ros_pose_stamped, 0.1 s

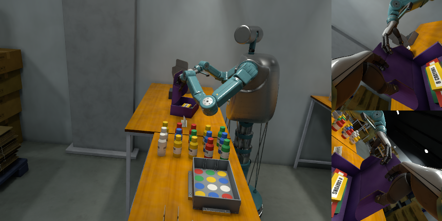R 498 -78 212, 42 32 -85, 34 81 48, 61, tips 16 8 125, 21 84 125, 4 85 125. L 497 75 212, 42 -32 -85, -35 81 -48, 61, tips 16 -8 124, 21 -84 125, 4 -85 125. Base. Camera 19 1764 658, 30 -89 -34, -94 -34 6
right_pose: {position: {x: 0.4976, y: -0.0776, z: 0.2122}, orientation: {x: 0.223, y: 0.935, z: 0.215, w: 0.173}}
right_gripper: {position: 0.0615}
right_thumb: {thumb_x: 0.0157, thumb_y: 0.0081, thumb_z: 0.1246}
right_index: {index_x: 0.0209, index_y: 0.0843, index_z: 0.1250}
right_middle: {middle_x: 0.0040, middle_y: 0.0848, middle_z: 0.1255}
left_pose: {position: {x: 0.4969, y: 0.0753, z: 0.2116}, orientation: {x: -0.226, y: 0.935, z: -0.214, w: 0.172}}
left_gripper: {position: 0.0610}
left_thumb: {thumb_x: 0.0159, thumb_y: -0.0082, thumb_z: 0.1242}
left_index: {index_x: 0.0212, index_y: -0.0838, index_z: 0.1253}
left_middle: {middle_x: 0.0035, middle_y: -0.0846, middle_z: 0.1254}
base: {forward: 0.0000, left: 0.0000, turn_left: 0.000}

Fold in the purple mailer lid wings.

right_pose: {position: {x: 0.5000, y: -0.0669, z: 0.2158}, orientation: {x: 0.229, y: 0.919, z: 0.266, w: 0.181}}
right_gripper: {position: 0.0574}
right_thumb: {thumb_x: 0.0175, thumb_y: 0.0121, thumb_z: 0.1251}
right_index: {index_x: 0.0208, index_y: 0.0845, index_z: 0.1250}
right_middle: {middle_x: 0.0042, middle_y: 0.0842, middle_z: 0.1255}
left_pose: {position: {x: 0.4993, y: 0.0653, z: 0.2152}, orientation: {x: -0.231, y: 0.918, z: -0.266, w: 0.181}}
left_gripper: {position: 0.0561}
left_thumb: {thumb_x: 0.0172, thumb_y: -0.0129, thumb_z: 0.1242}
left_index: {index_x: 0.0212, index_y: -0.0834, index_z: 0.1253}
left_middle: {middle_x: 0.0037, middle_y: -0.0844, middle_z: 0.1253}
base: {forward: 0.0001, left: 0.0000, turn_left: 0.000}
